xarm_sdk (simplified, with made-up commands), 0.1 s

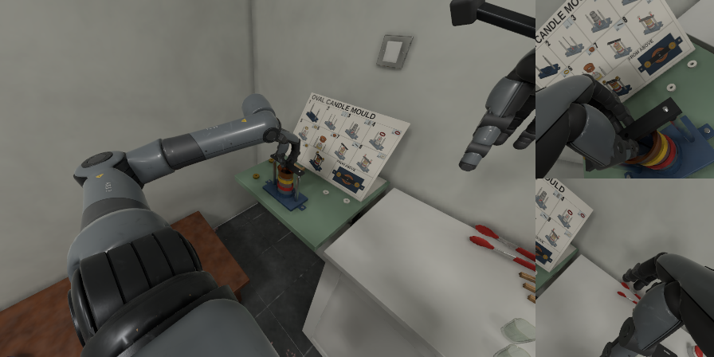R 501 69 394, 0 0 -100, 100 0 0, 96, tips 17 -13 122, 29 106 124, 6 107 125, -18 107 121. L 517 463 150, 0 0 -100, -100 -1 0, 17, tips 16 -30 123, 25 -63 125, 6 -63 124, -14 -43 56. Camera 105 66 541, 49 60 -63, 77 -64 0
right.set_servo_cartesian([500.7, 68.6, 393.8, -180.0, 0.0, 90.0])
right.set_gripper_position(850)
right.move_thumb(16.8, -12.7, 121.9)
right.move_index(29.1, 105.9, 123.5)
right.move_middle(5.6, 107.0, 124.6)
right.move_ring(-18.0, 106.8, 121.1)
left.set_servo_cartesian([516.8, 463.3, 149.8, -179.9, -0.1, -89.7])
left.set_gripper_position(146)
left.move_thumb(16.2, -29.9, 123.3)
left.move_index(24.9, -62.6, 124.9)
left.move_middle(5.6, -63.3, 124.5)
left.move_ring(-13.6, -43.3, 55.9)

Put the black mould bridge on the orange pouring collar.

right.set_servo_cartesian([500.8, 68.8, 393.7, -180.0, 0.0, 89.9])
left.set_servo_cartesian([516.6, 463.7, 140.8, -179.9, -0.1, -89.3])
left.set_gripper_position(17)
left.move_thumb(19.3, -50.5, 116.8)
left.move_index(23.9, -50.6, 121.1)
left.move_middle(5.6, -55.1, 120.5)
left.move_ring(-13.4, -43.4, 55.9)
